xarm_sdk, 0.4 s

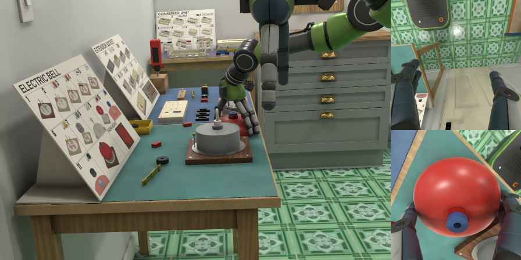R 453 -431 835, 0 0 -100, -69 72 0, 126, tips 0 -81 143, 12 83 141, -12 81 143. L 411 290 1114, 0 0 -100, 17 98 0, 126, tips 0 75 145, 12 -74 147, -12 -74 147. Base. Camera 479 930 1255, 6 -95 -30, -100 -5 -6
right.set_servo_cartesian([453.3, -430.9, 834.5, -179.9, -0.1, -136.0])
right.set_gripper_position(850)
right.move_thumb(0.0, -80.6, 142.6)
right.move_index(11.5, 83.5, 141.2)
right.move_middle(-11.5, 81.0, 142.8)
left.set_servo_cartesian([410.6, 289.8, 1114.5, 179.8, 0.0, 170.0])
left.set_gripper_position(850)
left.move_thumb(0.0, 75.2, 145.4)
left.move_index(11.5, -74.1, 146.5)
left.move_middle(-11.5, -74.1, 146.5)
base.move(0.0, 0.0, 0.0)

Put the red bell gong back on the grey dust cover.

right.set_servo_cartesian([453.9, -431.1, 845.5, -179.9, -0.1, -136.0])
right.move_thumb(0.0, -29.6, 150.7)
right.move_index(11.5, 40.6, 152.5)
right.move_middle(-11.5, 39.7, 152.5)
left.set_servo_cartesian([411.0, 289.5, 1114.4, 179.7, 0.0, 170.0])
base.move(0.1, 0.0, 0.0)
